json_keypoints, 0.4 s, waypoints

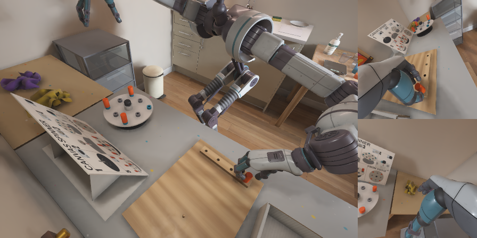R 747 -105 1160, 0 0 -100, 100 0 0, 119, tips 21 -14 152, 30 130 154, 6 130 155. L 489 694 871, 0 0 -100, -77 64 0, 34, tips 21 -31 153, 34 -85 155, 9 -86 155. Camera 861 782 1405, -37 -58 -72, -87 48 6
{"right": {"points": [747.5, -104.6, 1279.7, 677.9, -104.6, 1159.7, 816.9, -104.7, 1159.6], "thumb": [21.3, -13.6, 151.9], "index": [29.9, 129.6, 153.6], "middle": [5.7, 130.3, 154.5]}, "left": {"points": [489.5, 694.3, 991.3, 468.4, 711.4, 871.3, 510.0, 676.6, 871.3], "thumb": [21.4, -30.8, 153.4], "index": [33.9, -85.3, 154.7], "middle": [9.1, -85.6, 154.6]}}

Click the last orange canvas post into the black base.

{"right": {"points": [747.4, -104.6, 1279.7, 677.8, -104.6, 1159.7, 816.8, -104.7, 1159.7], "index": [30.0, 129.5, 153.6], "middle": [5.7, 130.2, 154.5]}, "left": {"points": [489.3, 694.1, 978.8, 476.8, 704.1, 858.8, 501.5, 683.5, 858.8], "thumb": [21.5, -40.5, 153.5], "index": [33.9, -74.4, 154.8], "middle": [9.2, -76.2, 154.7]}}
